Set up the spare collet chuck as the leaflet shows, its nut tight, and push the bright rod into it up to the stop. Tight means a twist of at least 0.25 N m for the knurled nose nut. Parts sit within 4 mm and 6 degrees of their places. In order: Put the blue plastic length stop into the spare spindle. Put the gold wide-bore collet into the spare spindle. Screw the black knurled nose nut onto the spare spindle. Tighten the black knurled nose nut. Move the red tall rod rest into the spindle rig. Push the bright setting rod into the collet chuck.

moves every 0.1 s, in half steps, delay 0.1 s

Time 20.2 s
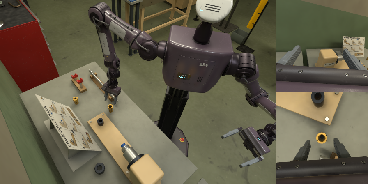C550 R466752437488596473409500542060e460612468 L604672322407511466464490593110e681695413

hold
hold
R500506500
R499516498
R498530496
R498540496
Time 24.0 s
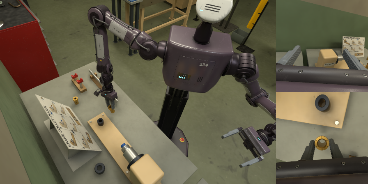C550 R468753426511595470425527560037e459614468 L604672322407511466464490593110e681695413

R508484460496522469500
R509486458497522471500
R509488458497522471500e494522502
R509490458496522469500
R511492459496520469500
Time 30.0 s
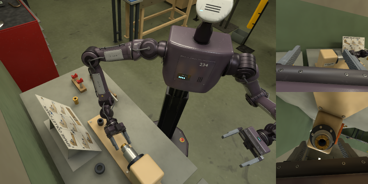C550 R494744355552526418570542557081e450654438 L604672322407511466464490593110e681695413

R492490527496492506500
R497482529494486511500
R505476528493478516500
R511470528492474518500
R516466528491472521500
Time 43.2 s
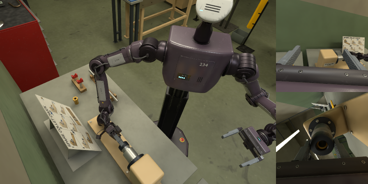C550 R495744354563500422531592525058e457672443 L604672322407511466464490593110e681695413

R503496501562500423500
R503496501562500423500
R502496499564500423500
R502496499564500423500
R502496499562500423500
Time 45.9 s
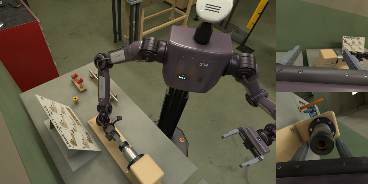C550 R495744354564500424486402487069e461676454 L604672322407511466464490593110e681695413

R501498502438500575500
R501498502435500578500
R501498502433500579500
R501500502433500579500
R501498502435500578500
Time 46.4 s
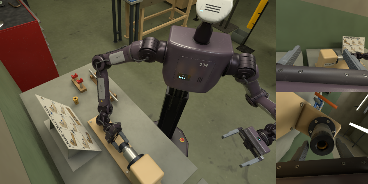C550 R495744353564500423551425542069e459674450 L604672322407511466464490593110e681695413

R501498502435500578500
R501498502433500579500
R501498502433500579500
R501498502433500579500
R503500501433500579500e496498480
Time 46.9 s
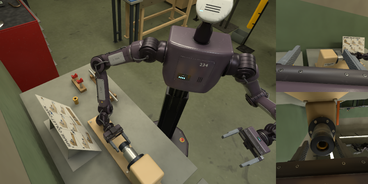C550 R495744354564500423576513564069e458673447 L604672322407511466464490593110e681695413

R503500501435500578500
R501498502435502578500
R502498504433500579500
R502498504433500579500
R501498502433500579500
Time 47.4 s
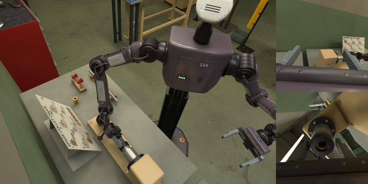C550 R495744354564500423534590528069e457673443 L604672322407511466464490593110e681695413

R501498502433500579500
R503498501433500579500
R503500501433500579500
R501498502433500579500
R501498502433500581500e498498479
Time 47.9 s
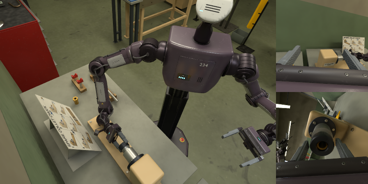C550 R495744354564500423455581462069e456672439 L604672322407511466464490593110e681695413

R501498502433500579500
R503498501433500579500
R503500501435500578500
R501498502435500578500
R501498502433500579500
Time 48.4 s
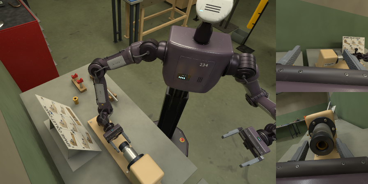C550 R495744354564500423423496436069e456672434 L604672322407511466464490593110e681695413

R501498502433500579500
R501500502435500578500
R501498502440500572500
R503498501450500559500
R503498501471500535500
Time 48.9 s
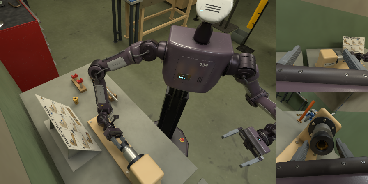C550 R495744354564500423452422460069e456672432 L604672322407511466464490593110e681695413

hold
hold
hold
R501498502500500500460
R501498502500500500460
R501500502500500500460
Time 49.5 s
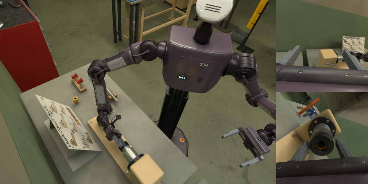C550 R495744354564500423465411471069e456671431 L604672322407511466464490593110e681695413

R501500502500500500460
R501498502500500500490
R501498502500500500490
R501498502511500485490
R501498502532500461500e501502497
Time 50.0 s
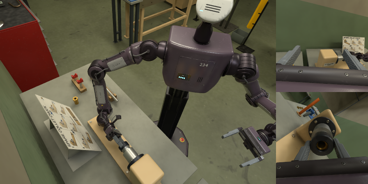C550 R495744354564500423464412470057e456672431 L604672322407511466464490593110e681695413

R501498502550500441500
R501498502561500426500
R501498502567500419500
R501498502568500418500
R501498502568500418500
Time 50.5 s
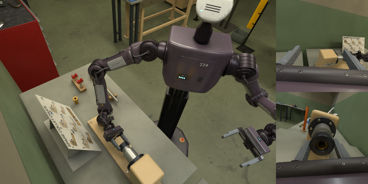C550 R495744354564500423426475438057e456672433 L604672322407511466465490593110e681695413

R501498502568500418500
R501498502567500421500
R501498502569500420500
R501498502568500418500
R501498502568500418500
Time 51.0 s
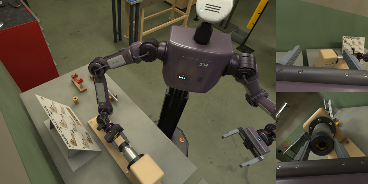C550 R496744354564500423450575458057e456672438 L604672322407511466464490593110e681695413

R501498502568500418500
R500498500568500418500e500500506
R500498500568500418500
R500498500569500420500
R500498500569500420500
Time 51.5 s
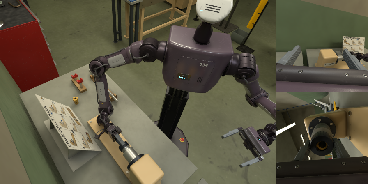C550 R496744354564499423515598512057e457673441 L604672323407511466464490593110e681695413

R500498500569500420500
R501498502571500419500
R501500502569500420500
R501500502569498420500
R501500502568498418500
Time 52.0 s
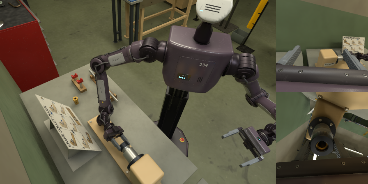C550 R496744353564500423572536559057e457673445 L604672322407511466465490593110e681695413

R501500502568498418500
R501500502568498418500e502500506
R501500502568498418500
R501500502568498418500
R501498502568498418500
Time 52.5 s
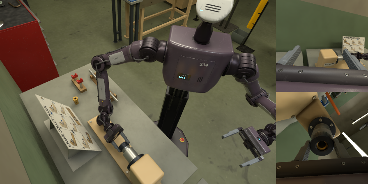C550 R496744353564500423556432546057e459674449 L604672322407511466465490593110e681695413

R501498502568500418500
R501498502568500418500
R501498502567500419500
R501498502564500424500
R501498502558500431500
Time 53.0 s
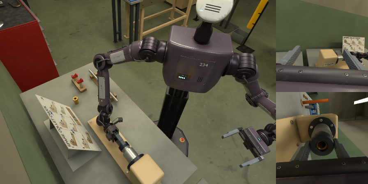C550 R496744353564500423493400494057e460675453 L604672322407511466464490593110e681695413

R501498502541500451500
R501498502520500479500
hold
hold
R501498502501500502511
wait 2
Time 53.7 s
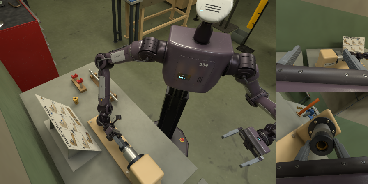C550 R496744353564500423465411471057e462676455 L604672322407511466464490593110e681695413

hold
hold
hold
R501500502495500504500
R501498502478500526500
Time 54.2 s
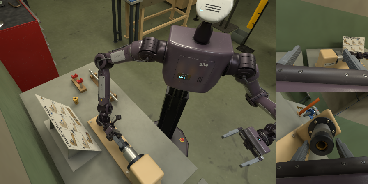C550 R496744353564500423466410472068e462676455 L604672322407511466464490593110e681695413

R503498501457500550500
R503500501443500568500
R501500502435500578500
R499498503433500581500
R501498502432500582500
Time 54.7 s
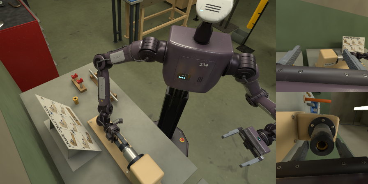C550 R496744353564500423521404517068e460675453 L604672322407511466464490593110e681695413

R501498502432500582500
R501498502432500582500
R501498502432500582500
R501500502432500582500
R501500502432500582500
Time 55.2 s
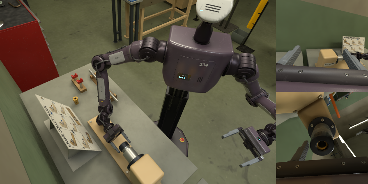C550 R496744353564500423574472561068e458674449 L604672322407511466464490593110e681695413

R503498501433500581500
R503498501433500581500
R502498504432500582500
R501498502432500582500
R501498502432500582500e497502476
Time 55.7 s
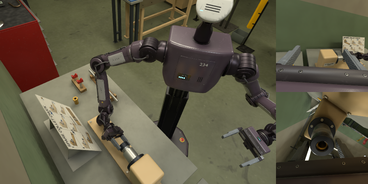C550 R496744353564500423557566548068e457673446 L604672322407511466464490593110e681695413

R501500502432500582500
R501500502432500582500
R501498502432500582500
R503498503432500582500
R503498501432500582500
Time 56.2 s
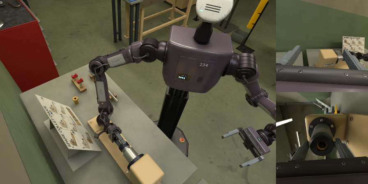C550 R496744353564500423487599489068e456672441 L604672322407511466464490593110e681695413

R501498502431498580500
R501500502432498582500
R501500502432500582500
R503498501432500582500
R503498501432500582500
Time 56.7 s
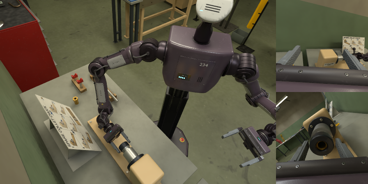C550 R496744353564500423429538441068e456672438 L604672322407511466464490593110e681695413

R501498502432500582500
R501498502431500580500
R501498502431500580500
R501498502433500581500
R501498502439500574500e500498478
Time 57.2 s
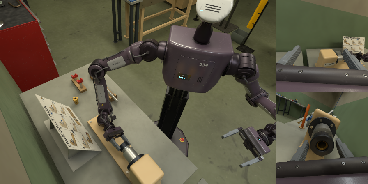C550 R496744353564500423437442448068e456672434 L604672322407511466464490593110e681695413

R501498502449500561500
R503498501469500536500
hold
hold
hold
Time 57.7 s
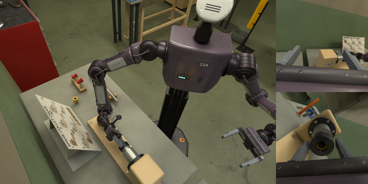C550 R496744353564500423465411471068e456672431 L604672322407511466464490593110e681695413

R501500502500500500460
R501500502500500500460
R501498502500500500460
hold
R501498502500500500460
R501498502500500500490
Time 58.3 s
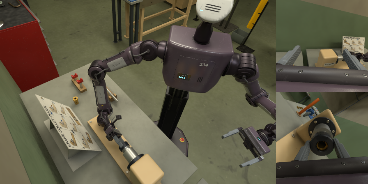C550 R496744353564500423465411471057e456672431 L604672322407511466464490593110e681695413

R501498502512500487490
R501498502534500461490
R503498501551500439500
R503498501562500425500
R503498501567500419500
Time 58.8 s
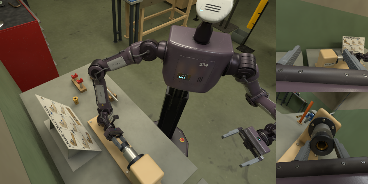C550 R496744353564500423439439449057e456672433 L604672322407511466465490593110e681695413

R501498502568500418500
R501498502570500418500
R503498501570500418500
R503498501568500417500
R503498501568500417500
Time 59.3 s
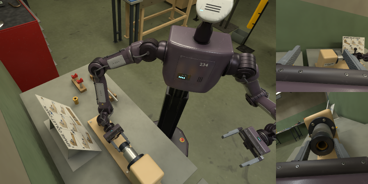C550 R496744353564500423431545443057e456672438 L604672322407511466464490593110e681695413

R503498501568500418500
R503498501568500418500
R503498501570500418500
R503498501570500418500e500502506
R503498501570500418500
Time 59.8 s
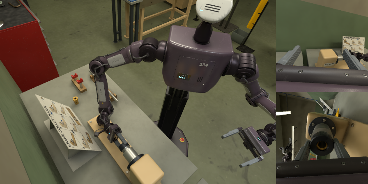C550 R496744353564500423495600495057e457673441 L604672322407511466464490593110e681695413

R503498501570500418500
R503498501570500418500
R503498501568500418500
R503498501568498418500
R503498501570498418500
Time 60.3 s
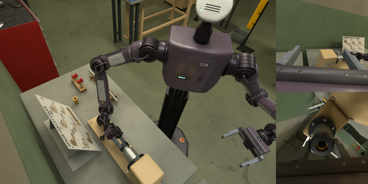C550 R496744353564500423558566548057e457673444 L604672322407511466464490593110e681695413

R503498501570498418500
R503498501568498418500
R503498501568498418500e500500506
R501498502570498418500
R501498502568498418500
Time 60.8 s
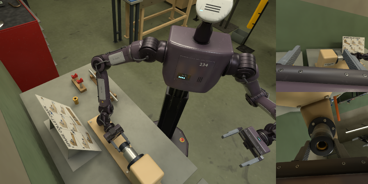C550 R496744353564500423574470561057e458674448 L604672322407511466464490593110e681695413

R501498502568498418500
R503498501568500418500
R503498501570500416500
R503498501570500416500
R501498502568500418500
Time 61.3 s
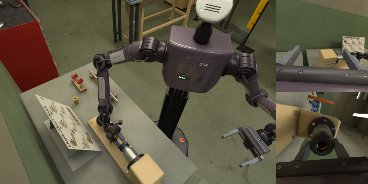C550 R496744353564500423517403515057e460675452 L604672322407511466464490593110e681695413

R501498502564500424500
R502498499558500431500
R501498502543500450500
R501498502520500479500e508506510
R501498502505500496500
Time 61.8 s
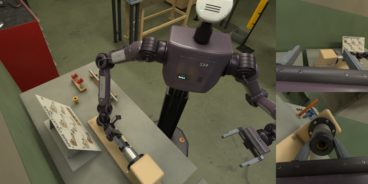C550 R496744353564499423460415467057e463677456 L604672322407511466464490593110e681695413

hold
hold
R501498502501500502511
hold
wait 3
R501500502500500500500
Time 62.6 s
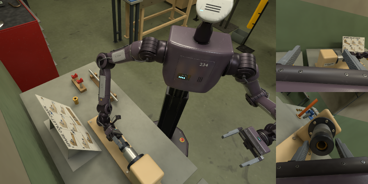C550 R496743353564500423459415466068e463678457 L604672322407511466464490593110e681695413

R503500501490500513500
R503500501470500534500
R501498502455500553500
R501498502445500566500
R501498502440500572500
